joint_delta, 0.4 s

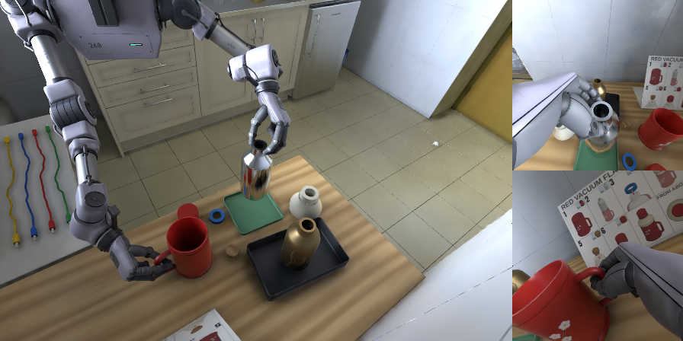R joints 49 -18 35 51 -36 4, 712 115 87, 3 91 -42, 100 -4 -1, 0, tips 16 45 123, 21 54 126, 5 47 124, -12 43 56, -28 41 51. L joints 10 55 129 39 -79 84, 522 386 292, 38 -45 -81, -77 -64 0, 36, tips 15 -21 124, 23 -72 125, 5 -71 125, -12 -42 56, -28 -40 52. Torso joints 381. Base. Camera 1031 241 776, -65 18 -74, 19 98 7

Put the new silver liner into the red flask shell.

R503501495503501497500t501512495i499490496m500496497r500500500l500500500 L627330475440354386485t501485497i499508498m500506498r500501500l500500500
